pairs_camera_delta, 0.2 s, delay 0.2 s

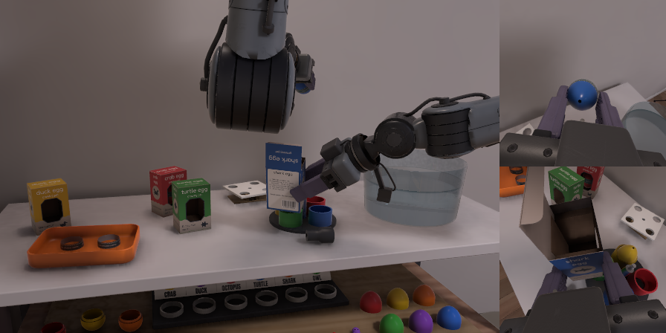R 101 37 890, -73 44 53, 28 -51 81, 48. L 117 -193 1048, 36 13 93, 92 9 -37, 40. Base. Camera 371, 0 -97 -25

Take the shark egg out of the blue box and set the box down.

R: position x=-34 y=+59 z=-42 rotation rx=-16.6 ry=+0.8 rz=+0.9 grip=-4 | L: position x=+0 y=+0 z=+0 grip=-2 | base forward=+0 left=+0 turn_left=+0.0
